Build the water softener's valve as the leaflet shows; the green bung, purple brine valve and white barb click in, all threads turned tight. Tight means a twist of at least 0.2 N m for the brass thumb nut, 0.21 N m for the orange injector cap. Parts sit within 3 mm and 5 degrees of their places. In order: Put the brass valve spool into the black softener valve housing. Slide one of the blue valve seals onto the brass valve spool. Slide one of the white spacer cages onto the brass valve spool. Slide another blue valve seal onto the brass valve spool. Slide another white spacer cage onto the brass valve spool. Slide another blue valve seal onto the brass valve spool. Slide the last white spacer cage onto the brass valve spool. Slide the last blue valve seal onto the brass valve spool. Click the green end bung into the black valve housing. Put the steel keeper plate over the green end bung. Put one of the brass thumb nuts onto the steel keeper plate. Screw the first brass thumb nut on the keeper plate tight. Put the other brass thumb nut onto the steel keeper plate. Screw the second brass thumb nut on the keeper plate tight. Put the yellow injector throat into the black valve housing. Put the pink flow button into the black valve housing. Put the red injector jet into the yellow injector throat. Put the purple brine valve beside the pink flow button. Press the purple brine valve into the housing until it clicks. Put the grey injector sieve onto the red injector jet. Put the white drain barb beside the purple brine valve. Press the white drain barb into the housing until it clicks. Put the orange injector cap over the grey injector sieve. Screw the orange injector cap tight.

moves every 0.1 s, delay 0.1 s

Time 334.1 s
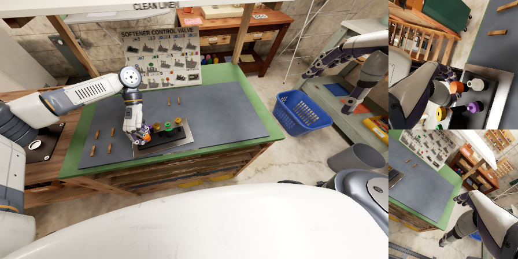C556 R575548308500600500481500598096t515488623i521606624m504606625r487607622l472604602e639537239 L451616317533594489531501595024t516474624i524434625m506435625r490458556l478459551e389561290 E489557

L500500497500463500500t501503500i500496500m500496500
L500501496500448500500t501505500i500493500m500493500r500501502l501500502
L500501496500441500500t500504500i499494500r499500504l500500503e463501454
L501500497500441500500t499502500i499497500m500497500r499501503l500501503e465497451
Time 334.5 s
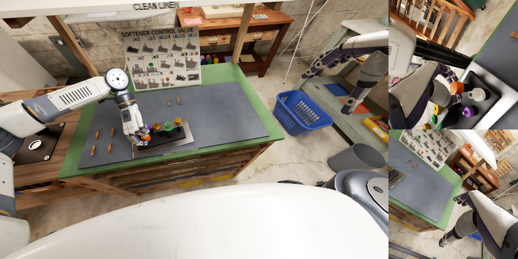C556 R575549308500600500481500598096t515488623i521606624m504606625r487607622l472604602e639537239 L451616316534594504487500599033t516478624i525430625m506430625r491459557l478460552e381563281 E489557

L502499497500440500500t499500500r500501506
L503500498501441500500r500501505l500500502
L503500498501444500500t500499500l501500502e478492456
L503499499501451499500r500500502
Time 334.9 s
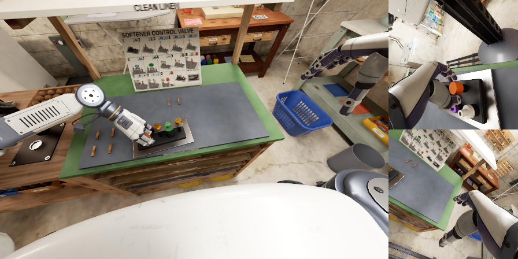C556 R575549308500600500481500598096t515488623i521606624m504606625r487607622l472604602e639537239 L451617316519594527420499560038t515480624i524427625m506427625r490460564l478461556e369563263 E489557

L503498500501469499500l501500502
Lr500500501
Ll500500502
hold
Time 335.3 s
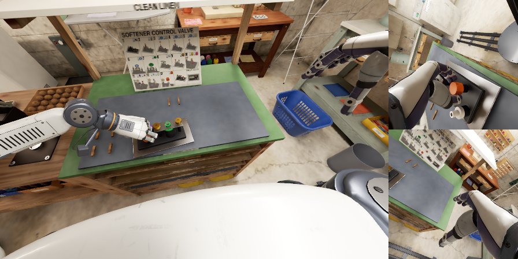C556 R575549308500600500481500598096t515488623i521606624m504606625r487607622l472604602e639537239 L452616316506594533402500519037t515479624i524427625m506427625r490460566l479460558e365560254 E489557

Lt500499500i500501500m500501500
Lt500495500i500505500m500504500
hold
L499500500500501500500t500495500i500505500m500504500
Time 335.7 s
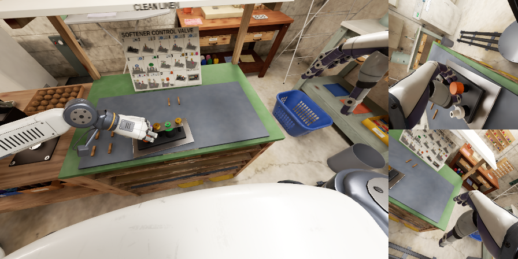C556 R575549308500600500481500598096t515488623i521606624m504606625r487607622l472604602e640537239 L452616316506594534402500519033t515477624i524430625m506430625r490460566l479461559e365560254 E489557

Lt500501500i500505500m500504500
L500500500500502500500m500504500
L501500500500502500500t500493498m500502499
L499501501500515500500t501481495i499507497m500506497r500500497l500500498
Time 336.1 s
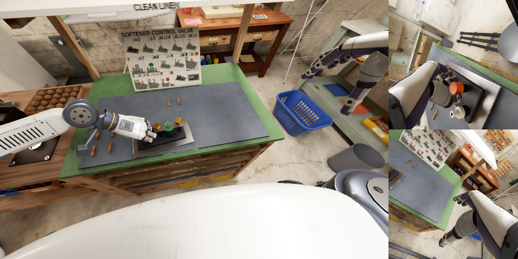C556 R575549308500600500481500598096t515488623i521606624m504606625r487607622l472604602e639537239 L452616316507594534402500521029t515478625i524434626m506434625r490460566l479461559e365560254 E489557

L497501501500534500500t502476493i499509496m500508496l501500497e509512519
L497501501499551500500i499510497r500500497
L497500502499558500500t502477493i498512496m499510496r500500497l501499498
L498500502500561500500t502474491i498514496m499512495r500500497l500500498e529506550
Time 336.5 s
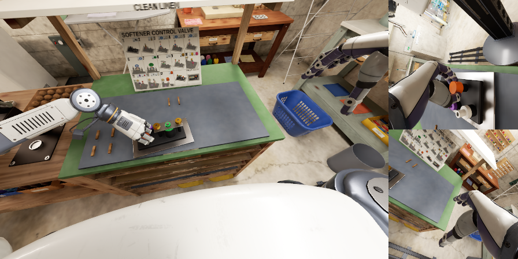C556 R575549308500600500481500598096t515488623i521606624m504606625r487607622l472604602e640537239 L451616316521594526423500564024t515474624i524434625m506434624r490460563l479461557e369564261 E489557

L498500502500562500500t502471490i498515495m499513495r500500497l500500498e533497552
L499500503500561500500r500500497l500500498
L499500503500562501500i498514496l500499498e540494548
L500500503500551501500r500499497l500499498
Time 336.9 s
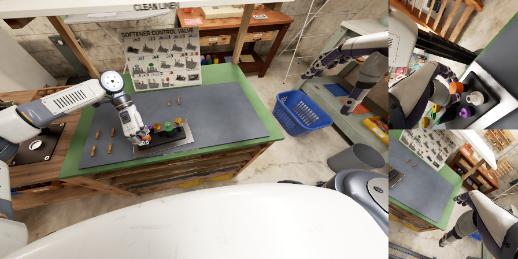C556 R575549308500600500481500598096t515488623i521606624m504606625r487607622l472604602e640537239 L451616317535594502495500600024t515474624i524435625m505435624r490460559l479460554e381564280 E489557

L500499501500529501500
L500500500500510501500
Lr499499499l500499499
hold
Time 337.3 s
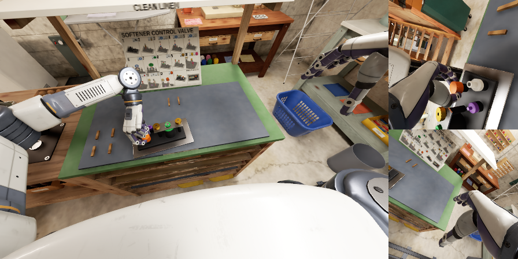C556 R575549308500600500481500598096t515488623i521606624m504606625r487607622l472604602e640537239 L451616317533594489531500595024t516474624i524435625m505435624r490459557l479459552e389564289 E489557

Lt501476492i498511496m500509496r500499499
L500500499500496501500t500491498i499504499m500504499r501500500
L500500498500489501500t500501500i500499500m500499500l500501501
L500500497501471501500t500503500i500497500m500497500e481499482
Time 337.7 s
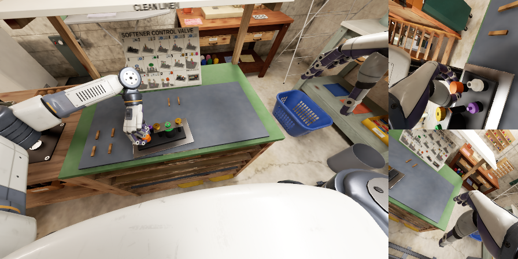C556 R575549308500600500481500598096t515488623i521606624m504606625r487607622l472604602e639537239 L451616317533594490528501596025t515474624i524434625m505434625r491459556l478458551e389564289 E489557

L500500496501454501500t500504500i500495500m500495500
L500500496500443500500t500504500i500494500m500494500r499501502l500500502e463499458
L500500496500440500500r499501506l500500503e463499452
L501500497500440500500t500501500m501498500l500501503e466496450
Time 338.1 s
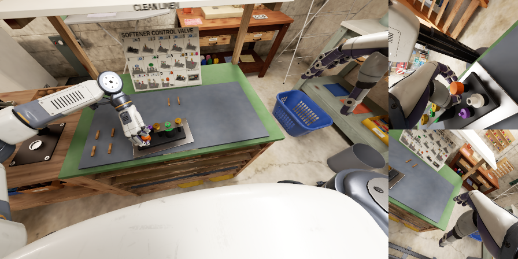C556 R575549308500600500481500598096t515488623i521606624m504606625r487607622l472604602e639537239 L451616316532594510468500595036t515479624i524428625m505429625r490459558l478459553e380564279 E489557

L502500498501440500500m501499501l500500503
L503500498501443499500r500500502
L503500498501445500500r500500502l501500502
L503499499501459499500r500500502
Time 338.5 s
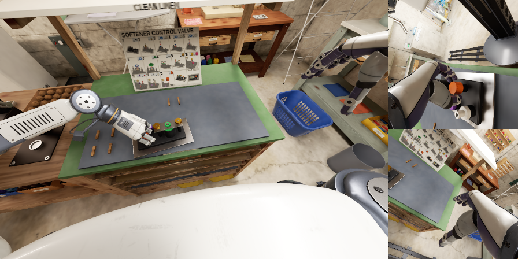C556 R575549308500600500481500598096t515488623i521606624m504606625r487607622l472604602e639537239 L451617316514594530411499545038t515480624i524427625m506427626r490460563l478459557e368562261 E489557

L502499500501478499500r500500502
L501499501r500500502l500500501
hold
Ll500501501
